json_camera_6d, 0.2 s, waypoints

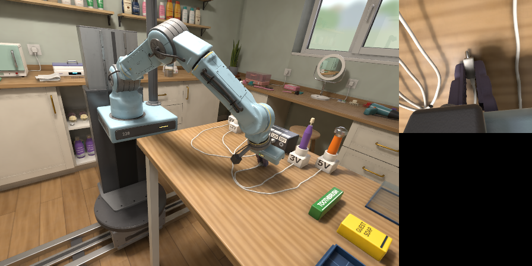R 215 96 664, 29 71 64, 61 38 -69, 11. Base. Camera 366, 8 -90 -42
{"arm": {"position": [0.215, 0.096, 0.664], "rotation": [0.735, -0.597, 0.320, 0.611, 0.380, -0.694], "gripper": 0.011}, "base": [0.000, 0.000, 0.000]}

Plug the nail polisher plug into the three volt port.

{"arm": {"position": [0.209, 0.079, 0.660], "rotation": [0.735, -0.597, 0.321, 0.612, 0.380, -0.694], "gripper": 0.000}, "base": [0.000, 0.000, 0.001]}
